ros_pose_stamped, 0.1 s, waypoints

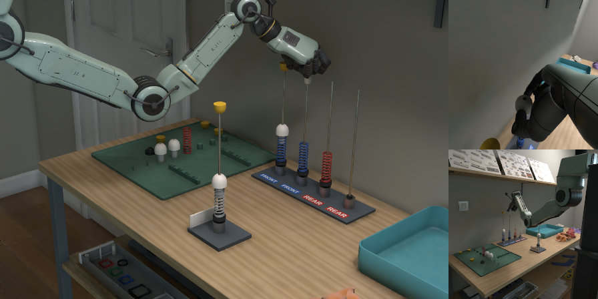R 876 -130 352, 47 24 -85, 46 -89 0, 17, tips 22 31 129, 23 80 131, 8 55 76, -13 52 68. Base. Camera -289 -1628 947, 47 79 -40, 86 -51 1
pose: {position: {x: 0.8758, y: -0.1301, z: 0.3524}, orientation: {x: -0.934, y: -0.229, z: -0.266, w: 0.063}}
gripper: {position: 0.0171}
thumb: {thumb_x: 0.0222, thumb_y: 0.0311, thumb_z: 0.1288}
index: {index_x: 0.0231, index_y: 0.0799, index_z: 0.1309}
middle: {middle_x: 0.0082, middle_y: 0.0546, middle_z: 0.0757}
ring: {ring_x: -0.0134, ring_y: 0.0522, ring_z: 0.0675}
base: {forward: 0.0000, left: 0.0000, turn_left: 0.000}

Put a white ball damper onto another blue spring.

pose: {position: {x: 0.8761, y: -0.1302, z: 0.2613}, orientation: {x: -0.936, y: -0.229, z: -0.259, w: 0.060}}
gripper: {position: 0.0012}
thumb: {thumb_x: 0.0226, thumb_y: 0.0361, thumb_z: 0.1266}
index: {index_x: 0.0244, index_y: 0.0718, index_z: 0.1281}
middle: {middle_x: 0.0082, middle_y: 0.0542, middle_z: 0.0760}
ring: {ring_x: -0.0134, ring_y: 0.0523, ring_z: 0.0675}
